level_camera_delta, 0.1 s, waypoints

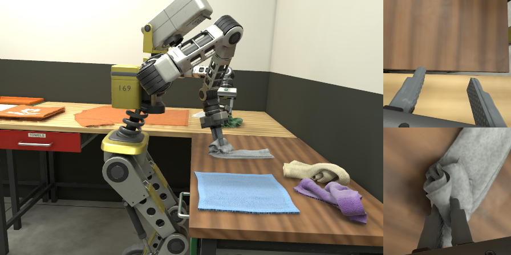R 129 341 1220, 26 94 -22, 73 -35 -59, 10. L 177 265 1564, -8 88 -46, -98 0 19, 55. Base. Camera 1184, 1 22 97, 100 -5 0

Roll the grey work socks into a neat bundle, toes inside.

R495516505488511485520 L500500500501499500500 B500500500
